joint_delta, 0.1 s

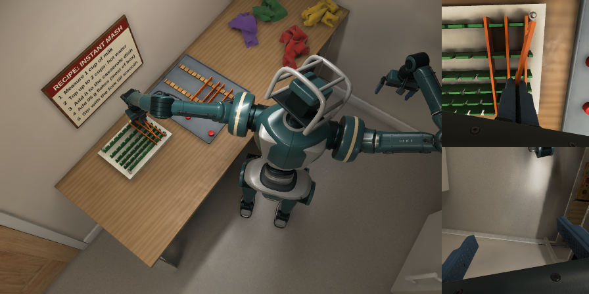R joints 7 115 17 117 124 -98 32, 313 -365 1161, 0 0 -100, 0 100 0, 110. L joints 40 127 -98 84 -46 50 -8, 40 703 912, 0 -1 -100, 80 -60 0, 3. Torso joints 400. Base. Camera -610 72 2379, 38 14 -91, 27 -96 -3

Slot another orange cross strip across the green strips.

L527489439426545516505497 B500500500
